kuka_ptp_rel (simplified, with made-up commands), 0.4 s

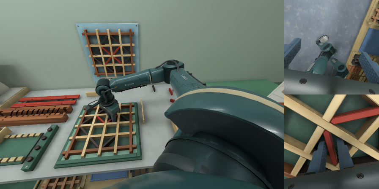R joints 80 53 -93 103 -99 80 -40, 451 -249 30, 0 0 -100, 100 1 0, 21. L joints 103 94 -97 128 -87 95 81, 309 387 146, 0 0 -100, 72 -69 0, 110. Torso joints 403. Base. Head -50 38. Camera 85 -66 494, 51 -60 -62, -77 -64 0

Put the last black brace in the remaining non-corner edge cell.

R: PTP_REL {A1 2.13, A2 0.90, A3 1.47, A4 1.08, A5 2.03, A6 2.81, A7 0.73}
L: PTP_REL {A1 -0.04, A2 -0.07, A3 -0.05, A4 -0.05, A5 -0.04, A6 -0.06, A7 0.02}
